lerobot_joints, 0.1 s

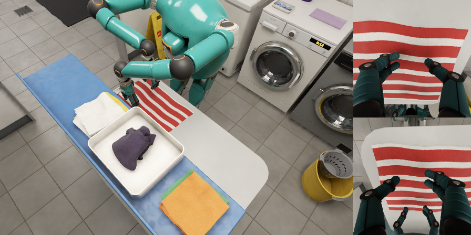R joints 107 37 -90 120 88 -75 14, 330 -10 892, 3 -2 -100, -2 100 -3, 52, tips 0 -35 145, 12 34 146, -12 34 146. L joints 109 32 -99 86 -79 67 -18, 478 -2 867, 1 0 -100, -3 -100 0, 52, tips 0 35 146, 12 -34 146, -12 -34 147. Torso joints 460. Base. Camera 841 660 1809, -41 -37 -83, -69 72 2
{"right_j1.pos": 107.2, "right_j2.pos": 37.2, "right_j3.pos": -90.1, "right_j4.pos": 120.1, "right_j5.pos": 88.1, "right_j6.pos": -74.9, "right_j7.pos": 13.9, "right_grip.pos": 41, "right_thumb_x.pos": 0.0, "right_thumb_y.pos": -34.8, "right_thumb_z.pos": 145.5, "right_index_x.pos": 11.5, "right_index_y.pos": 33.7, "right_index_z.pos": 146.3, "right_middle_x.pos": -11.5, "right_middle_y.pos": 34.1, "right_middle_z.pos": 146.2, "left_j1.pos": 109.1, "left_j2.pos": 31.6, "left_j3.pos": -98.6, "left_j4.pos": 85.7, "left_j5.pos": -79.4, "left_j6.pos": 67.3, "left_j7.pos": -18.4, "left_grip.pos": 41, "left_thumb_x.pos": 0.0, "left_thumb_y.pos": 35.3, "left_thumb_z.pos": 145.7, "left_index_x.pos": 11.5, "left_index_y.pos": -34.0, "left_index_z.pos": 146.4, "left_middle_x.pos": -11.5, "left_middle_y.pos": -34.0, "left_middle_z.pos": 146.5, "t1.pos": 460.2, "forward.pos": 0.0, "left.pos": 0.0, "turn_left.pos": 0.0}

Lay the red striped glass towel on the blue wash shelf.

{"right_j1.pos": 105.0, "right_j2.pos": 34.9, "right_j3.pos": -90.8, "right_j4.pos": 117.9, "right_j5.pos": 86.3, "right_j6.pos": -73.3, "right_j7.pos": 15.8, "right_grip.pos": 41, "right_thumb_x.pos": 0.0, "right_thumb_y.pos": -35.3, "right_thumb_z.pos": 145.4, "right_index_x.pos": 11.5, "right_index_y.pos": 33.8, "right_index_z.pos": 146.2, "right_middle_x.pos": -11.5, "right_middle_y.pos": 34.2, "right_middle_z.pos": 146.1, "left_j1.pos": 108.9, "left_j2.pos": 31.4, "left_j3.pos": -98.7, "left_j4.pos": 85.7, "left_j5.pos": -79.7, "left_j6.pos": 67.0, "left_j7.pos": -18.3, "left_grip.pos": 42, "left_thumb_x.pos": 0.0, "left_thumb_y.pos": 35.4, "left_thumb_z.pos": 145.7, "left_index_x.pos": 11.5, "left_index_y.pos": -34.1, "left_index_z.pos": 146.3, "left_middle_x.pos": -11.5, "left_middle_y.pos": -34.4, "left_middle_z.pos": 146.4, "t1.pos": 460.2, "forward.pos": 0.0, "left.pos": 0.0, "turn_left.pos": 0.0}
